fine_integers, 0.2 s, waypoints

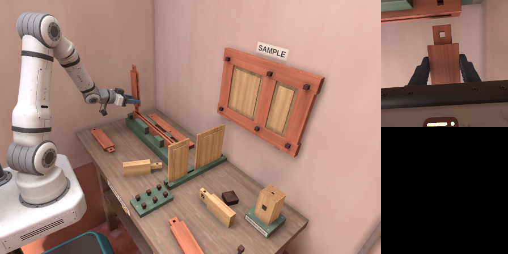R 545 269 951, 94 4 -35, -4 100 -1, 50. Base. Camera 88 -809 1503, 52 68 -52, 81 -58 5
54519,26935,95105,-460,19257,228,4975,0,0,0

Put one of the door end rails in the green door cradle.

54357,27107,94351,-428,19146,275,3981,1,0,0
